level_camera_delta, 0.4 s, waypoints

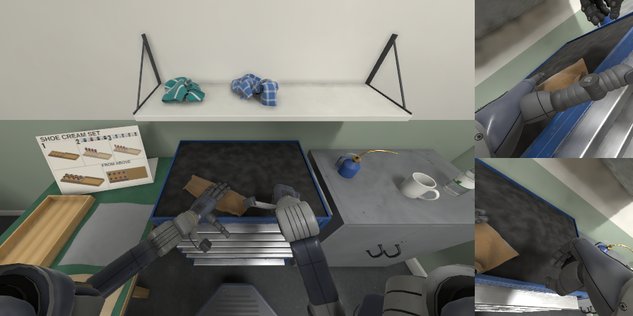R 132 513 269, -2 99 12, 27 -11 96, 26, tips 15 26 125, 21 67 125, 4 67 125, -13 68 122, -27 70 109. L -81 605 293, 26 92 31, -43 39 -82, 96, tips 122 -1 32, 27 -144 97, 4 -153 102, -18 -145 97, -40 -123 85. Base. Head 0 46. Camera 1549, 0 72 70, 100 0 0

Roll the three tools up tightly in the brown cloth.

R500500500500500500501t500500500i500500500m499500500r500500500l500500500 L500510500t500501500i500501500m500500500r500500500l500501501 B500500500
